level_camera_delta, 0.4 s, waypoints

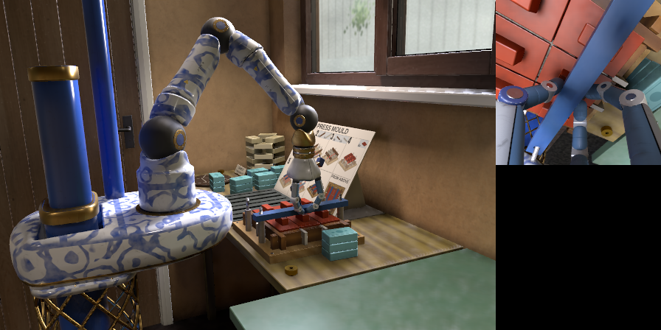R 139 382 1143, -2 100 3, 36 3 -93, 23, tips 0 -28 147, 12 10 144, -12 10 143. Base. Camera 468, -1 21 98, 100 4 0

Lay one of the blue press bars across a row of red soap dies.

R500500500500500500506t500496500i503502500m497502500 B500500500
